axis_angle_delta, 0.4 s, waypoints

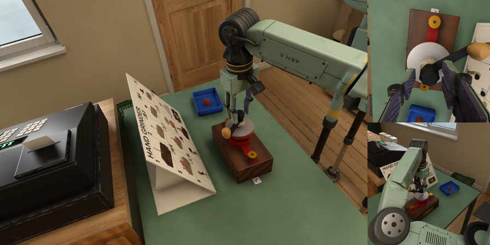R 608 -133 205, 0 0 -100, 100 -4 0, 40. Base. Camera 915 273 672, -23 -69 -69, -87 46 -17

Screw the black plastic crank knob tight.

position: 0.0 0.0 0.0; gripper: 0.0
